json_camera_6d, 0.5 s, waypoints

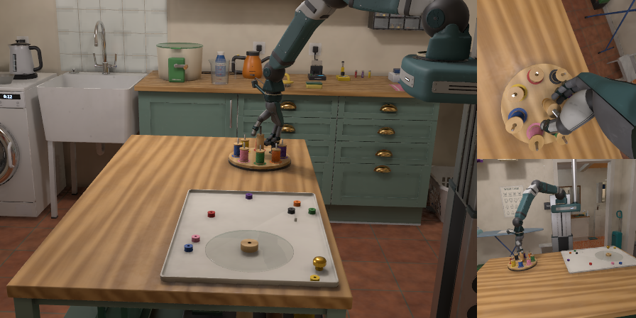R 79 -75 1935, -57 82 1, 72 49 49, 47, tips 16 15 125, 24 78 125, 6 77 125. Base. Camera 1469, 2 -95 -31
{"arm": {"position": [0.079, -0.075, 1.935], "rotation": [-0.400, -0.286, 0.871, 0.721, 0.489, 0.491], "gripper": 0.047, "thumb": [0.016, 0.015, 0.125], "index": [0.024, 0.078, 0.125], "middle": [0.006, 0.077, 0.125]}, "base": [0.000, 0.000, 0.000]}

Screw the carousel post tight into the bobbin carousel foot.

{"arm": {"position": [0.078, -0.076, 1.937], "rotation": [-0.993, -0.055, 0.105, 0.081, 0.331, 0.940], "gripper": 0.047, "thumb": [0.016, 0.016, 0.125], "index": [0.023, 0.077, 0.125], "middle": [0.007, 0.077, 0.125]}, "base": [0.000, 0.000, 0.000]}
